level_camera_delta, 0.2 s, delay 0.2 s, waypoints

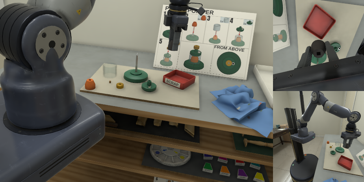R 158 288 920, -1 100 -1, 19 0 -98, 37. Base. Camera 451, 3 47 88, 100 -5 0

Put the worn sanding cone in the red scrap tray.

R541537493500499499464 B500500500
